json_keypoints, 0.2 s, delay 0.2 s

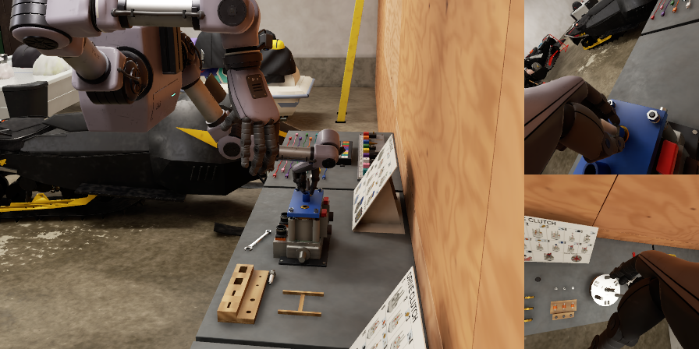R 377 -456 1452, -40 23 -89, 71 -54 -46, 96, tips 15 -12 123, 26 105 124, 5 106 125, -16 106 122, -40 102 103. L 400 519 997, 0 -1 -100, 78 -62 0, 15, tips 15 -32 124, 22 -63 125, 5 -61 125, -11 -40 62, -27 -37 57. Base. Camera 575 -1444 1753, -16 93 -33, 99 16 -2
{"right": {"points": [424.6, -483.9, 1558.6, 335.9, -424.9, 1478.5, 418.1, -487.3, 1425.5], "thumb": [15.1, -12.1, 123.1], "index": [25.9, 105.4, 124.4], "middle": [5.0, 106.3, 125.3], "ring": [-16.1, 106.2, 121.7], "little": [-39.7, 102.0, 103.2]}, "left": {"points": [399.9, 520.1, 1116.9, 414.0, 508.4, 997.0, 386.2, 530.4, 996.8], "thumb": [14.8, -31.5, 124.5], "index": [21.9, -62.9, 125.1], "middle": [5.0, -60.9, 125.0], "ring": [-11.4, -40.1, 62.2], "little": [-27.0, -37.3, 56.5]}, "base": [0.0, 0.0, 0.000]}

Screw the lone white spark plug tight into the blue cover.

{"right": {"points": [424.3, -483.8, 1558.2, 335.5, -424.8, 1478.2, 417.7, -487.2, 1425.1], "thumb": [15.0, -12.0, 123.1]}, "left": {"points": [399.4, 520.7, 1116.7, 400.0, 510.7, 996.7, 399.6, 530.7, 996.7], "thumb": [16.8, -45.5, 120.5], "index": [21.4, -56.3, 123.7], "middle": [5.0, -56.3, 123.0], "ring": [-11.4, -40.6, 58.2], "little": [-27.0, -37.8, 53.4]}, "base": [-0.2, 0.0, 0.000]}
